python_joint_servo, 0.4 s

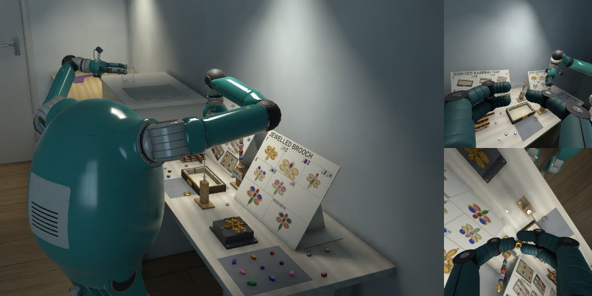R joints 92 46 -61 100 -86 100 142, 438 -80 242, 2 0 -100, -38 93 -1, 3, tips 0 -12 129, 12 7 130, -12 11 131. L joints 35 61 30 80 -57 88 -131, 471 410 436, 47 -88 -8, -88 -47 11, 21, tips 0 20 129, 12 -18 130, -12 -18 130. Torso joints 484. Base. Camera -928 -1116 846, 76 56 -34, 60 -80 2
right.servo_j([1.614, 0.798, -1.070, 1.752, -1.496, 1.745, 2.486])
right.gripper.move(0.003)
right.move_thumb(0.000, -0.012, 0.129)
right.move_index(0.012, 0.007, 0.130)
right.move_middle(-0.012, 0.011, 0.131)
left.servo_j([0.604, 1.059, 0.519, 1.389, -0.986, 1.536, -2.280])
left.gripper.move(0.021)
left.move_thumb(0.000, 0.020, 0.129)
left.move_index(0.012, -0.018, 0.130)
left.move_middle(-0.012, -0.018, 0.130)
torso.move(0.484)
base.move(0.000, 0.000, 0.000)

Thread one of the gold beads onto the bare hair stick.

right.servo_j([1.607, 0.755, -1.086, 1.812, -1.510, 1.725, 2.581])
right.gripper.move(0.001)
right.move_thumb(0.000, -0.010, 0.128)
right.move_index(0.012, 0.007, 0.129)
right.move_middle(-0.012, 0.008, 0.130)
left.move_index(0.012, -0.018, 0.131)
left.move_middle(-0.012, -0.018, 0.131)
